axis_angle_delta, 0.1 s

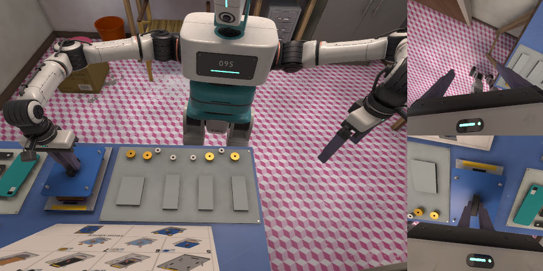R 482 -477 84, 0 0 -100, 9 -100 0, 19. L 399 354 217, 0 0 -100, 58 -82 0, 128. Base. Camera 797 -23 743, -60 -4 -80, -10 99 3

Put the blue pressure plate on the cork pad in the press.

right position: 0.0 0.0 -1.2; rotation: -0.80 0.59 -0.14 0.1; gripper: 1.3
left position: 0.0 0.0 0.0
